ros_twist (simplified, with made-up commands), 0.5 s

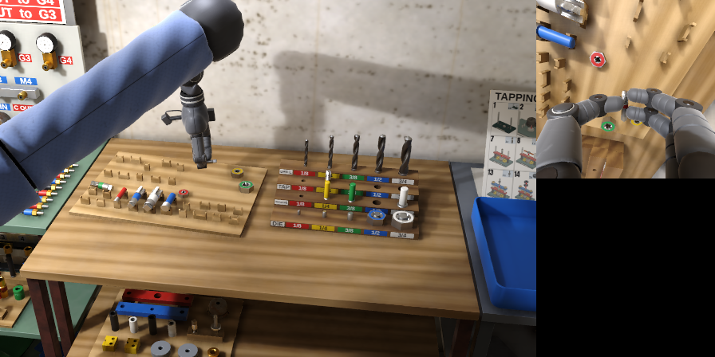R 425 -984 77, -5 -8 -100, 80 -60 1, 3, tips 0 -14 159, 15 11 160, -15 12 160. Base. Camera -827 -118 967, 64 -56 -53, -66 -76 1

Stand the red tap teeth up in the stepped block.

twist: {linear: {x: -0.077, y: -0.052, z: 0.030}, angular: {x: -0.19, y: 0.37, z: 1.45}}
gripper: {position: 0.000}
thumb: {thumb_x: 0.000, thumb_y: 0.000, thumb_z: 0.000}
index: {index_x: 0.000, index_y: 0.000, index_z: 0.000}
middle: {middle_x: 0.000, middle_y: 0.000, middle_z: 0.000}
cmd_vel: {linear: {x: 0.000, y: 0.000}, angular: {z: 0.000}}
